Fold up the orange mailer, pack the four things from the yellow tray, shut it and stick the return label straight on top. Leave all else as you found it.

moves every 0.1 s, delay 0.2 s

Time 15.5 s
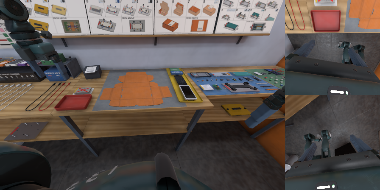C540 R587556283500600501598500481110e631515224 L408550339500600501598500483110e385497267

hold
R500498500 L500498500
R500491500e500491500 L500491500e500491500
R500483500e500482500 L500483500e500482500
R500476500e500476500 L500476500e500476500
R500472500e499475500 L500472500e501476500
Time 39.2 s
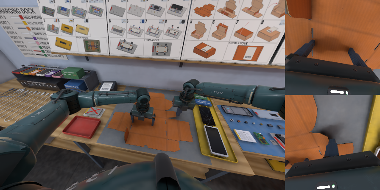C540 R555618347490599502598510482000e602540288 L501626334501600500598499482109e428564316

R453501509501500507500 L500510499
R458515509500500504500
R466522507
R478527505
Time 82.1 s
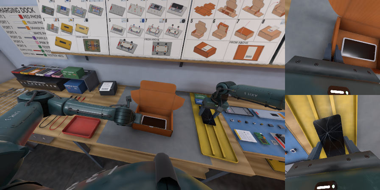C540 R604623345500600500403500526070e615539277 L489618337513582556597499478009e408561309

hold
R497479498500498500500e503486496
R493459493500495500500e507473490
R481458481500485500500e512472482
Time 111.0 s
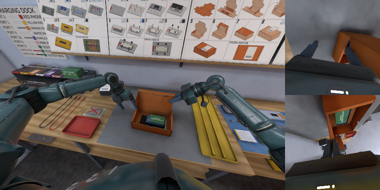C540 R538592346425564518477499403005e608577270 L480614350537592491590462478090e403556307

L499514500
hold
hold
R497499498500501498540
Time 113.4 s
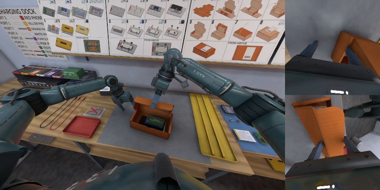C540 R514582330469592476475467409069e584553296 L480615351540591491588459478091e402557308

R497503503495507504500 L501503504501506504500
R500500503496507504500 L504494507501511505500
R501501502497505502500 L506492506501509504500
L506494503
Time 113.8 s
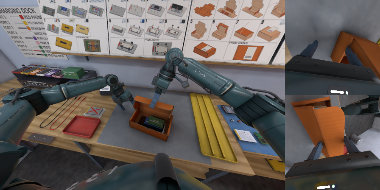C540 R514581330465590473471463412070e585553295 L481615351539592488587460473090e404557307

L504498501
R498504499 L502501501
L502509502
L501515502
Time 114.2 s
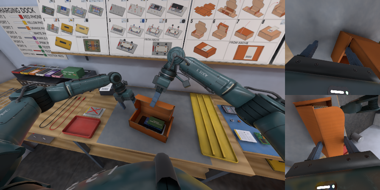C540 R514580330464590474467462414069e586553295 L482614352535593487587463468090e407556310

L500515501
hold
hold
hold
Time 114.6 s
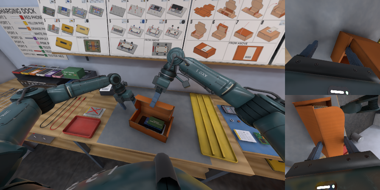C540 R514580331464590474467462414069e586553296 L483615352538591486585459467091e407558310

R495500499499506502514
R493497497498511502500
R493497497498509503500 L500513501
R496499498
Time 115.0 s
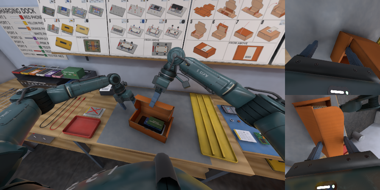C540 R513579330462589476460461417078e587553295 L482615352539591486585459467091e407558309

R495502494
R493505488
R492508485
R493510486499500501476
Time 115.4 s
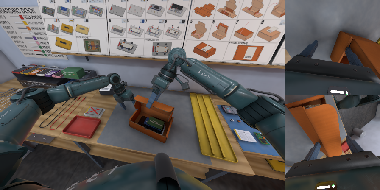C540 R511580327460589477458460418083e588555294 L483615352539591485585458467091e407558309

R496513492503500499500
R498516496506499497500
R500512499
R500506500501500500500
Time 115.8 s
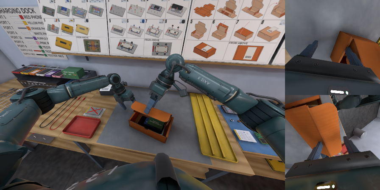C540 R509584323462591481458465416060e589557293 L483615352539591486585458467091e407558309

hold
hold
R497510500510501495497
R494517498521502489500
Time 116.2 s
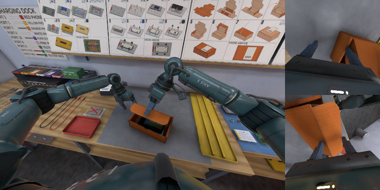C540 R509585323462591483457466416059e589557293 L483615352539591486585458467091e407558309

R495521499528501486500
R499523502530500485500
R503522506526500487500
R504520508519500490494
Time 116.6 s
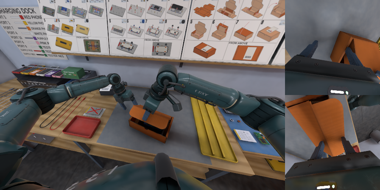C540 R507591322478597513453501412057e589555294 L483615352539591486585458467091e407558310

R505518510512500494500
R505517509507500496500
R504511507504500498500
hold
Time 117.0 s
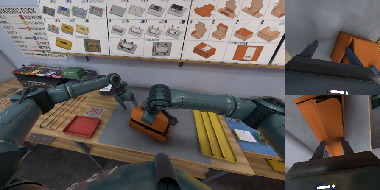C540 R508598325490592537455529416051e588554295 L483615352539591486585458467091e407558310

hold
R501503502499500500497
R501504502498500500505
R501512501495500502500
